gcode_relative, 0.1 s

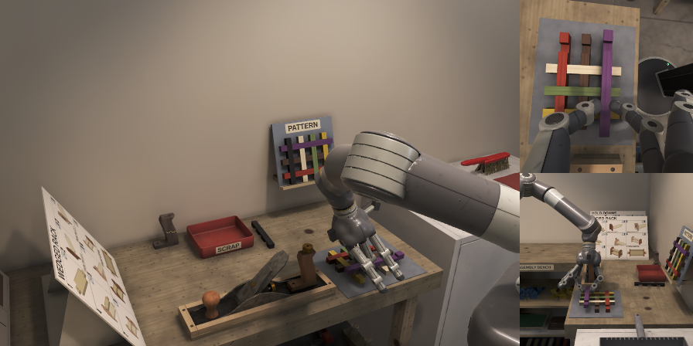R 516 -93 50, -17 -32 -93, -93 36 5, 11, tips 0 -20 175, 30 116 165, 0 15 177, -30 124 157. Base. Camera -20 894 793, 62 -67 -41, -73 -68 1

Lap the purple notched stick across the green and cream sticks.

G91 G1 X0.2 Y0.0 Z-1.3 A0.0 B0.0 C0.0 S0.1
